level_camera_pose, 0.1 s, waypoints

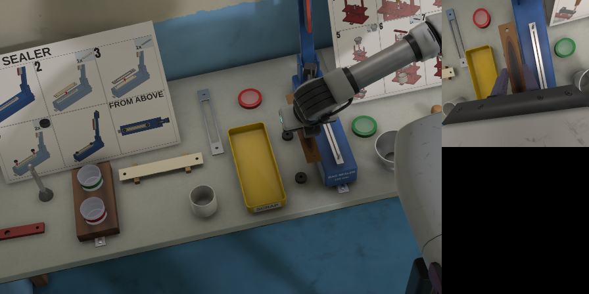R 47 1269 991, -8 89 44, 98 0 18, 31. Camera 1384, -8 80 59, 99 10 0
R512817498492589544598500518031

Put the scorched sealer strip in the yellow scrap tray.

R490820491492589544598500518000
